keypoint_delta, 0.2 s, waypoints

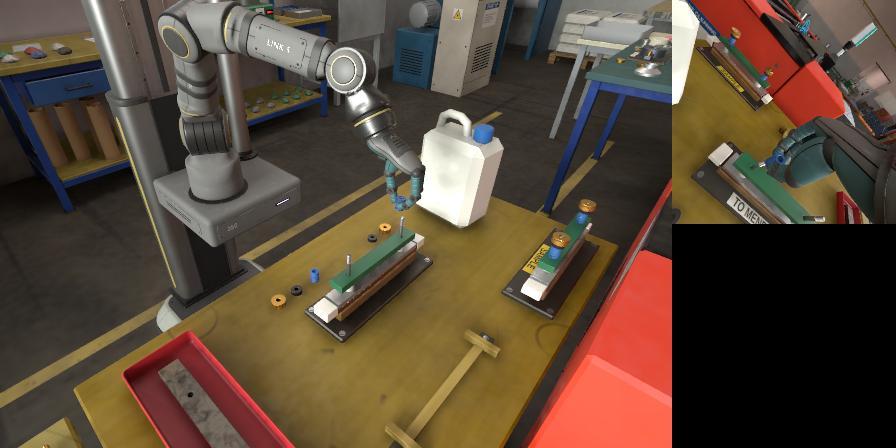R 107 347 539, -1 100 0, 72 1 -69, 7, tips 13 28 104, 19 50 105, 5 46 105. Base. Camera 497, 0 59 81, 100 0 0

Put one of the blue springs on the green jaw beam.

R504507495508501496497501505t501514495i499492497m500495498 B500500500
